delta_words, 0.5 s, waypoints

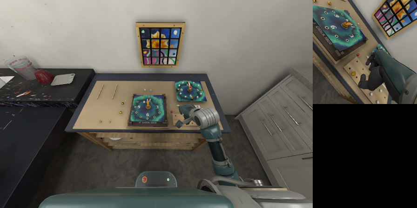R 159 551 300, 8 100 5, -31 -2 95, 19, tips 17 23 106, 17 71 107, 6 44 74, -10 40 66, -21 39 59. Base. Head 0 54. Camera 1454, 0 81 59, 100 0 0

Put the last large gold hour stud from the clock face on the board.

R left 1 down 1 near 3 tipnear 2 cw 3 tipleft 4 open 1t500500501i500501502m500500501r500500500l500500499 B501501500
